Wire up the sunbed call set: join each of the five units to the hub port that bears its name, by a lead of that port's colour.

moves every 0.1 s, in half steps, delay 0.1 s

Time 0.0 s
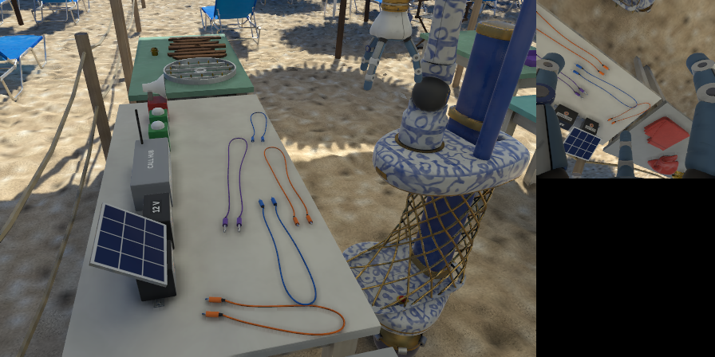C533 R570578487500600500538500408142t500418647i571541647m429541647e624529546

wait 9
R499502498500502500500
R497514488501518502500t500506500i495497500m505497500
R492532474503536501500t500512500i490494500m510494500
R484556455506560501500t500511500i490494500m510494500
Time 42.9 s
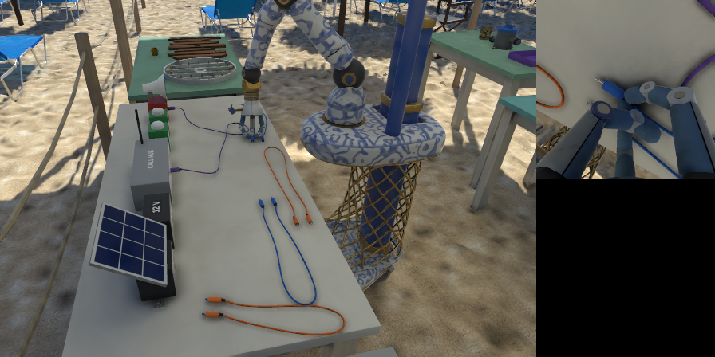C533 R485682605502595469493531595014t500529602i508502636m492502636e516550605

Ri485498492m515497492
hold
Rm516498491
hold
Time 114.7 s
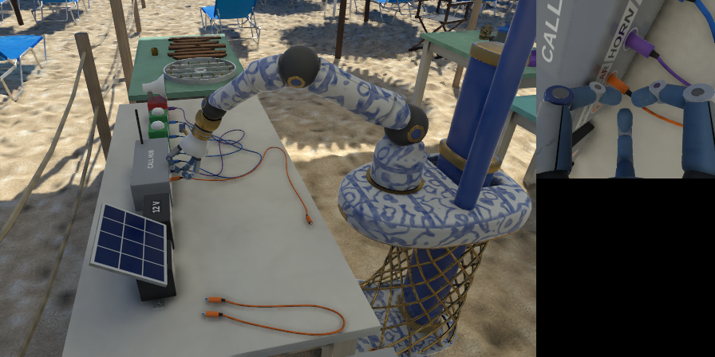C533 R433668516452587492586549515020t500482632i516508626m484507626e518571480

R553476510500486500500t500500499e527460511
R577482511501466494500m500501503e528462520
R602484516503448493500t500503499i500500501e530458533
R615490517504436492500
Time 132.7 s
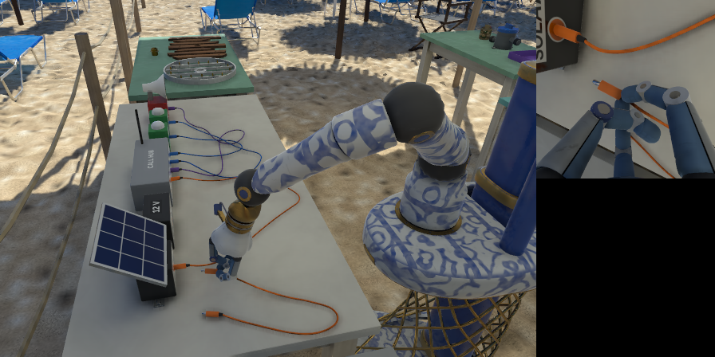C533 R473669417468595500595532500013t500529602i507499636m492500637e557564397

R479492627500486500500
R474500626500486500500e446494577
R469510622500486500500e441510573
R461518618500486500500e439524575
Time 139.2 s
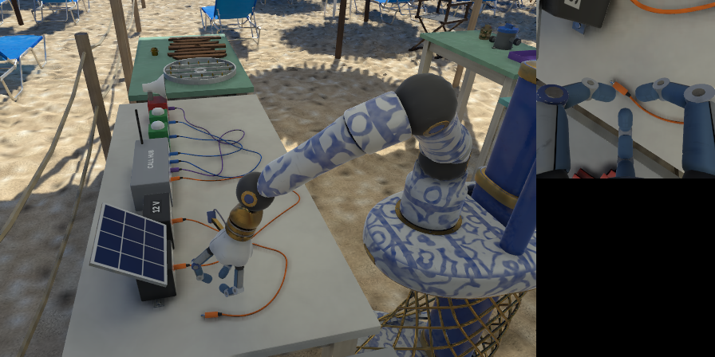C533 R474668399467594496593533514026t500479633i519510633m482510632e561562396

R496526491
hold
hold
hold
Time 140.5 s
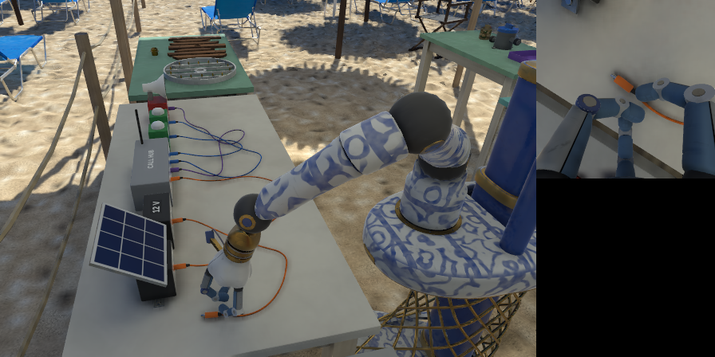C533 R474674394468594495593533514024t500517617i519510633m482510632e559566393

Rt500508489
hold
hold
R500514500501504497500
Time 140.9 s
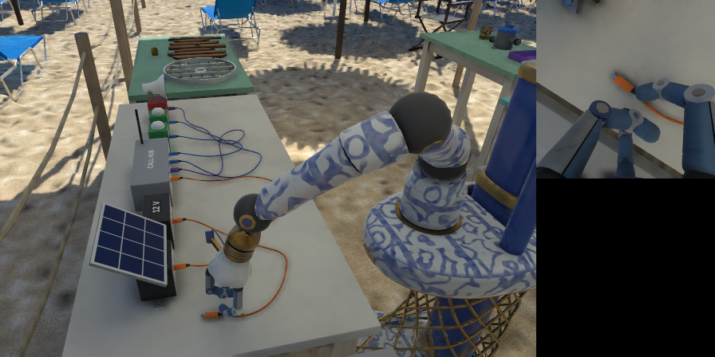C533 R474674394468594495593533514031t500528602i519510633m482510632e559566393

R501528497501506497500
R501532497501504497500
R502528499501502497500
R499522498499502498500
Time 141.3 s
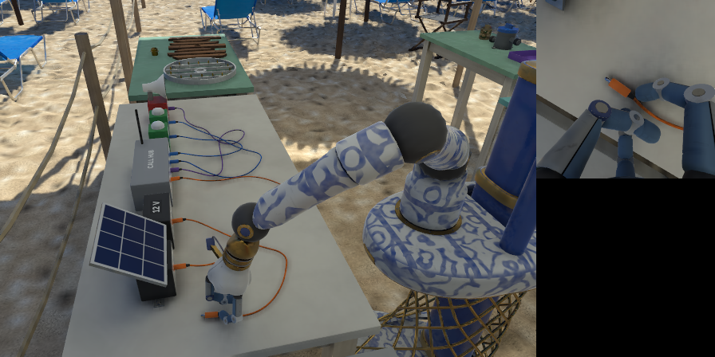C533 R474679394469595497595531511031t500528602i519510633m482510632e558569392

R496518498e496516493
Re498510494
hold
hold
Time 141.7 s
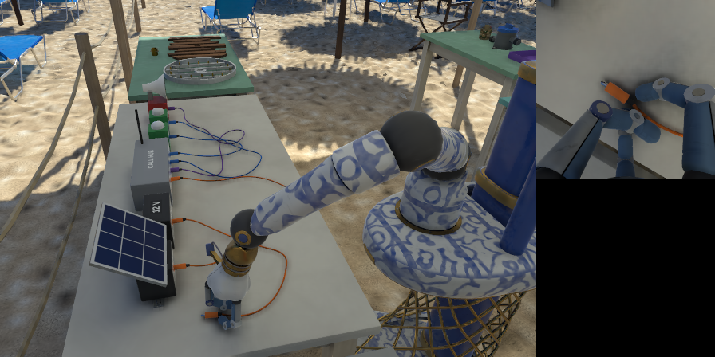C533 R473682393470595496595530510031t500528602i519510633m482510632e556573391

hold
Ri490495502m510495502
hold
Ri490494501m510495501
Ri488493497m512493497
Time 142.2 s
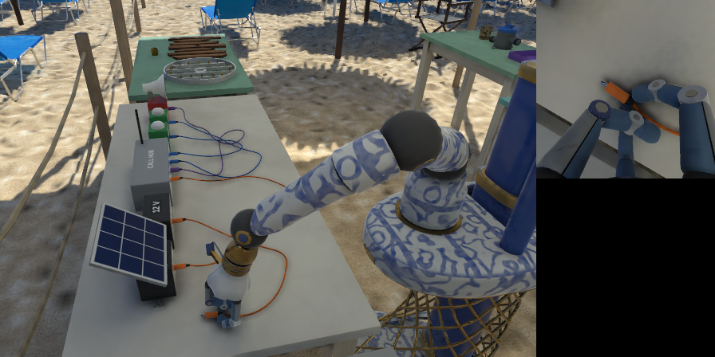C533 R474682394470595496595530510022t500528602i513507635m488507635e556572391

Ri487493495m512493495
Ri486494494m513493495
Ri485495492m515495493
Ri485497492
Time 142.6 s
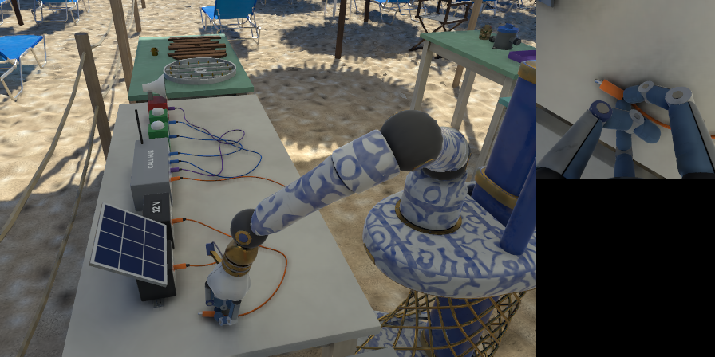C533 R474682394470595496595530510013t500528602i508501636m492501636e556572391

Rm515498491
hold
hold
R499478510
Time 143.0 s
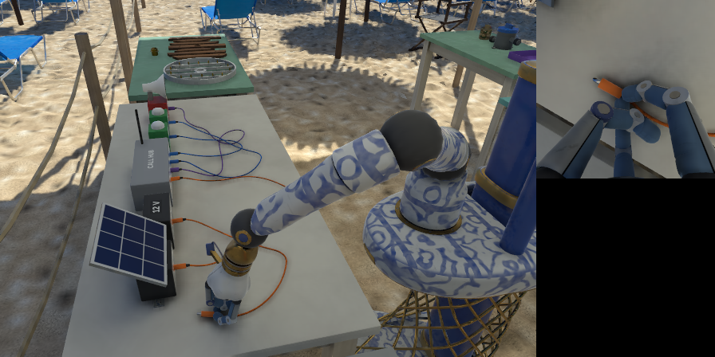C533 R474682394470595496595530510013t500528602i508500637m493499637e556572391

R498456526
R494444562
R488444600502498499500
R485456621502496499500
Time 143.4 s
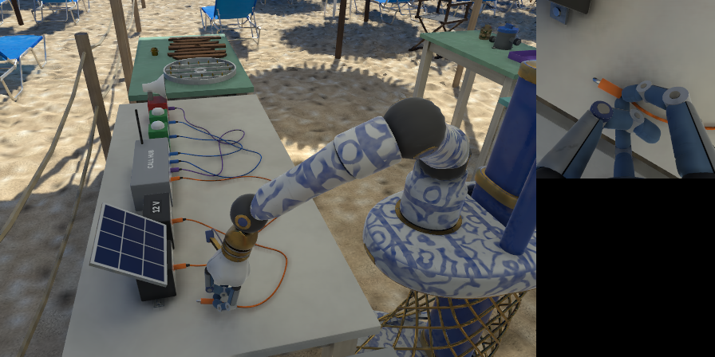C533 R473675400470595496595531510013t500528602i508500637m493499637e557567394

R485470628502496499500
R482482630501496497500
R482488630499496498500
R480492632500496500500
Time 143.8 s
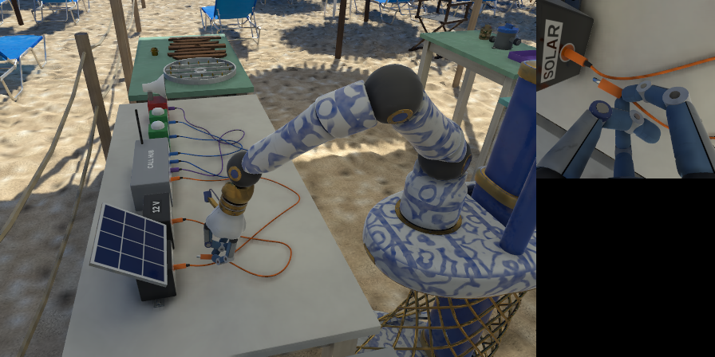C533 R469668426471596496595530513013t500528602i508500637m493499637e550559409

R480496632502496499500
R477502631502496499500
R474504630502496499500e452526568
R472506630502494499500e453532570
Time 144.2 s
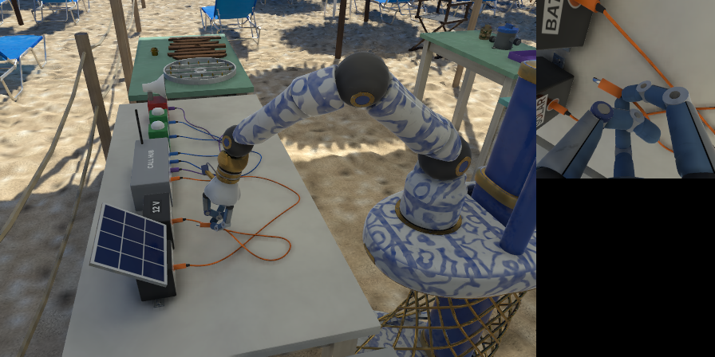C533 R465667454472596495594529517013t500528602i508500637m493499637e540560425

R469508629502494499500e452540576
R465512627500496500500e454548582
R460514623500496500500e458556584
R450516613
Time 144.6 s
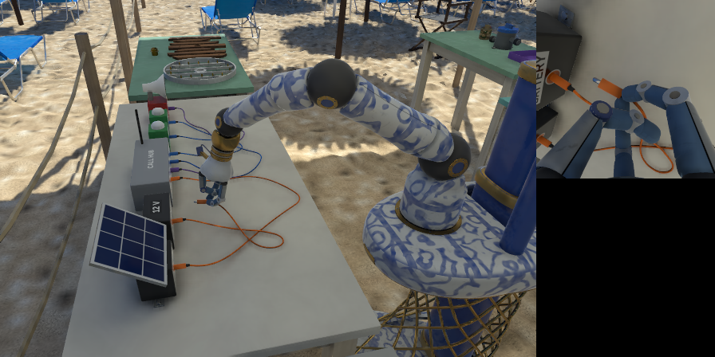C533 R458669482473596494594528520013t500528602i508500637m493499637e530568441

R442520597501498502500
R445518561501498502500
R455514526
R472506505
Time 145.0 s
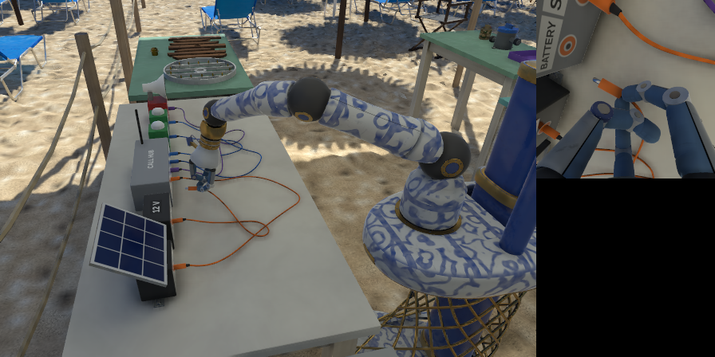C533 R447673502474596494594527523013t500528602i508500637m493499637e523584458

hold
hold
hold
hold
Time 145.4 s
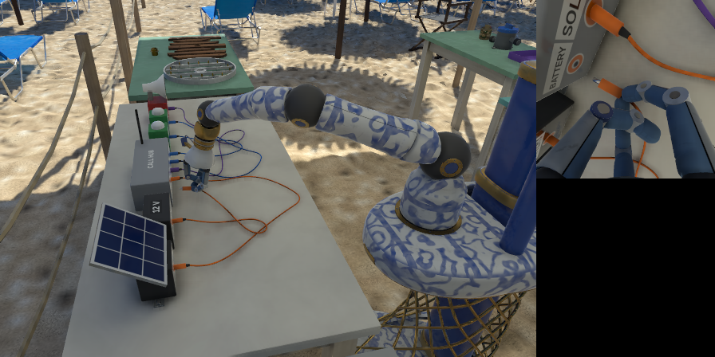C533 R444674503473596494594527522013t500528602i508500637m493499637e522587460

R492500498
R484500498
R480500499501500497500
R479498497
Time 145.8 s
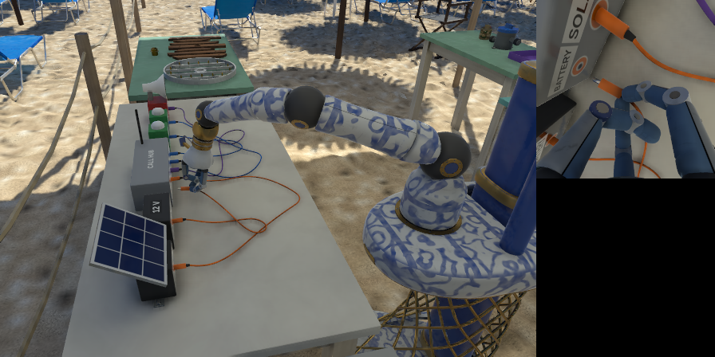C533 R442674503473596494593528523013t500528602i508500637m493499637e521589461

R481500496
R485500496
R488500496
R491498497
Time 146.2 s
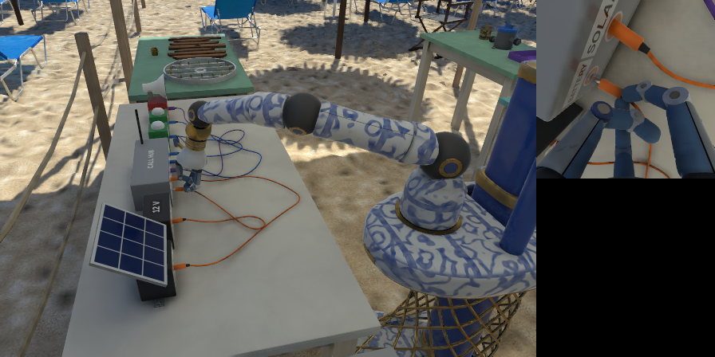C533 R438674502475597494594526523013t500528602i508500637m493499637e520594463

R494498499499500503500
R496498498497500507500
R499496498496500515500
R499494498495500521500
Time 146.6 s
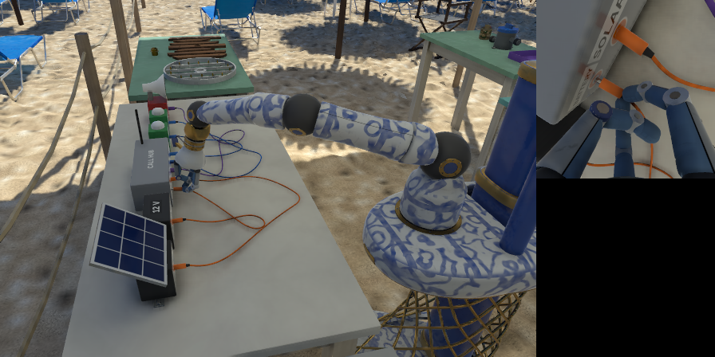C533 R437674502473596494593528522013t500528602i508501638m493500638e520594464

R501492497494500523500
R499492498494500523500
R499494498498500516500
hold
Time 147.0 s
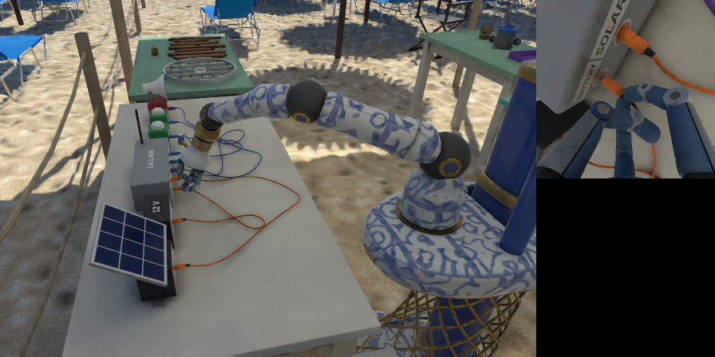C533 R436672502458590490588543520013t500528602i508502638m493501638e523585463

R499498498
hold
hold
R495496496
R491494497
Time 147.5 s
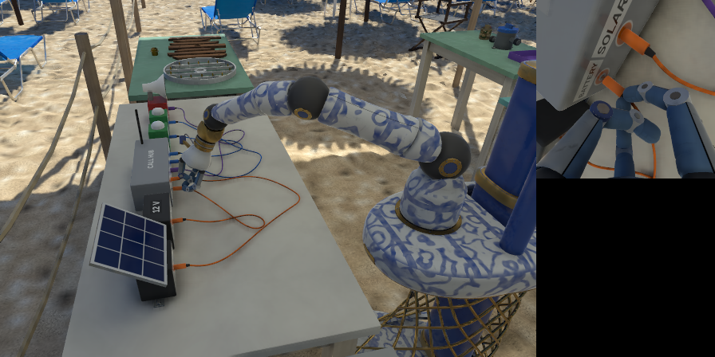C533 R436672502456589490587545520013t500528602i508501638m493501638e523584463

R487492494
R485494496
R484494494
R484496494m515494489
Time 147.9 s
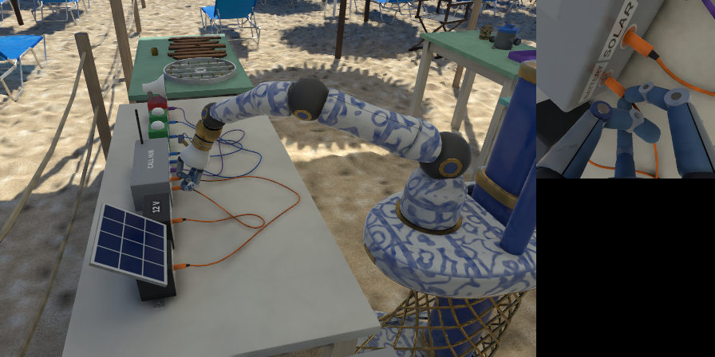C533 R435671502456589490587545520014t500528602i508503638m492503638e523585463

R484496494t500500499
R481498493i486492489
R478498493m515491488
R476498492
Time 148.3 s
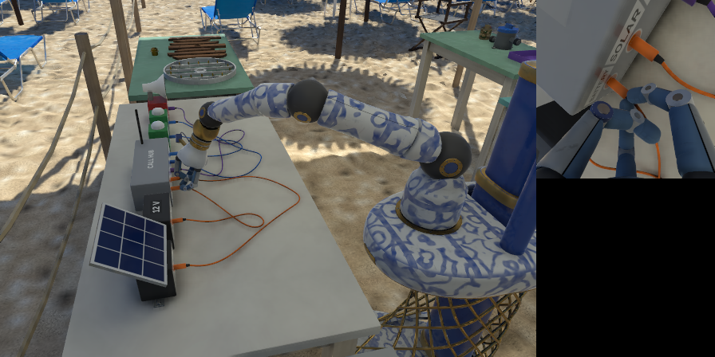C533 R434671502456589490587545520017t500528601i508507639m492507639e522586463

R477498491
hold
hold
R491500494t500483521i495493492m506492492
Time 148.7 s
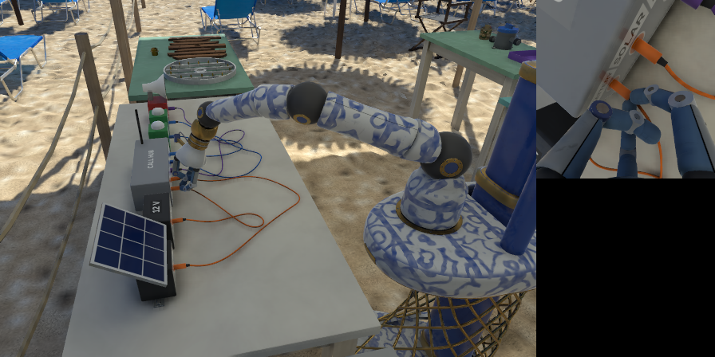C533 R433670502457590490587544520020t500528601i508510640m492510640e522587463

R501500497t500462531i499495491m501494491
R506498498t500460526i504497489m496497489
R513492501499500503500t500468512i510500490m489501490
R525484505496500508500t500470507i514505495m487507496e512466497
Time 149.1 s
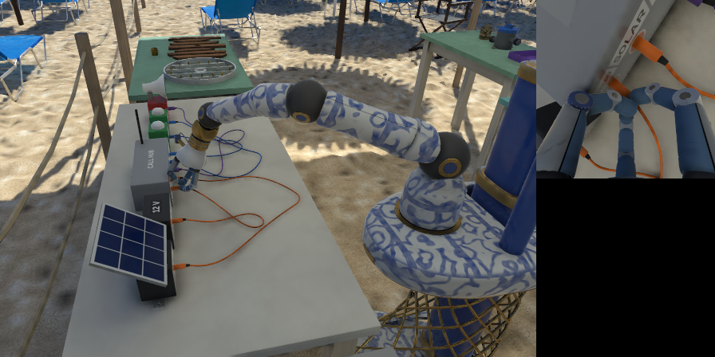C533 R433671501456589490587545521001t500501625i511507634m489506634e523585463

R534476508496500512500t500470505i514508502m486509502
R544468511498500508500t500475502i509506504m491507504
R548456511t500494500
R561434515501498494500t500505499i502502502
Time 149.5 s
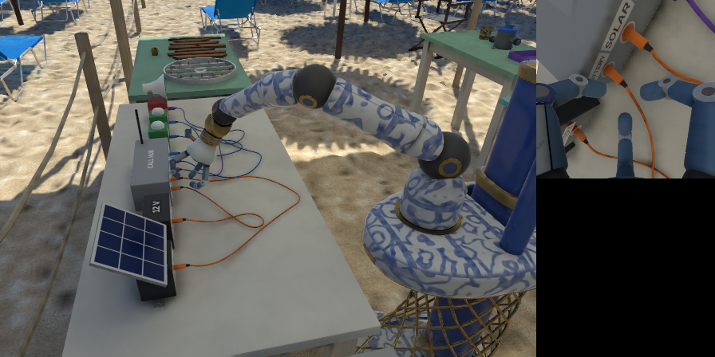C533 R440666503449586489583552519045t500464634i525513631m475514631e527575463

R577414518502498489500
R584406521501500487500
R578410520501500487500t500502500
R559430516502500489500
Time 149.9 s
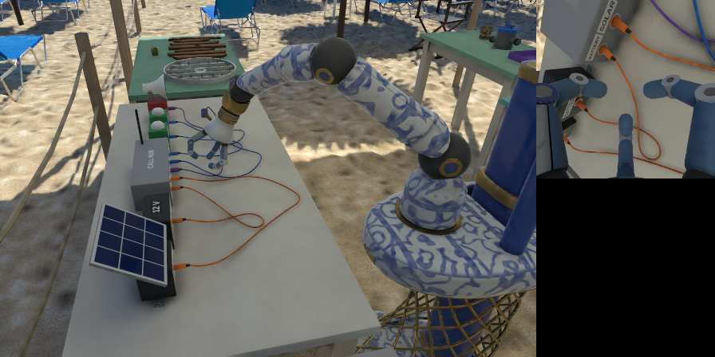C533 R455649506454588489586548520045t500469633i526515633m474515632e536560460

R540454509502500489500
R519478504
hold
R501498502
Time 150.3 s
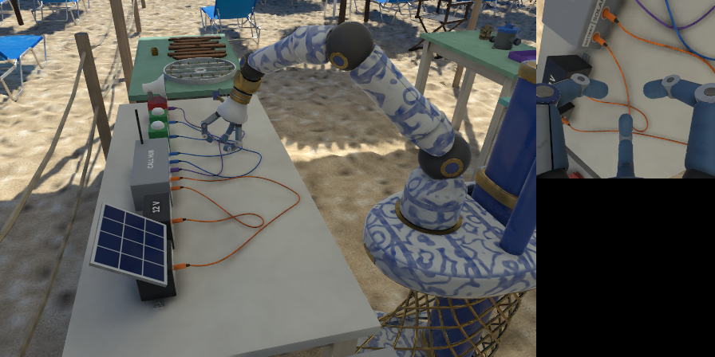C533 R465639509459591490588542521044t500470633i526515633m474515632e542554458

hold
hold
hold
hold
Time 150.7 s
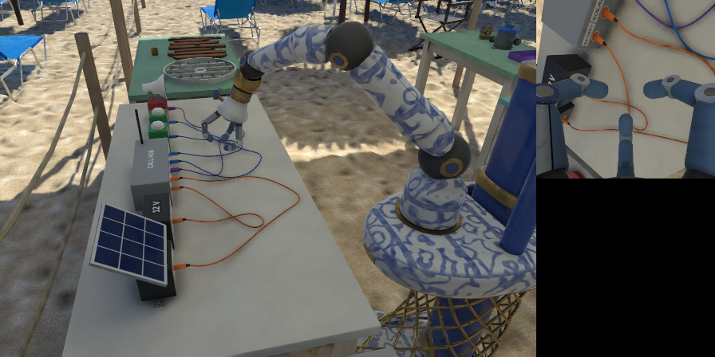C533 R465638509460591490589542521044t500470633i526515633m474515632e542554458

hold
hold
hold
hold
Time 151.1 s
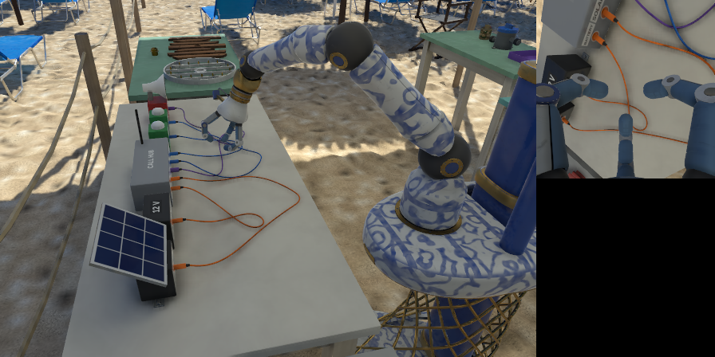C533 R465638509460591490589542521044t500470633i526515633m474515632e542554458

done
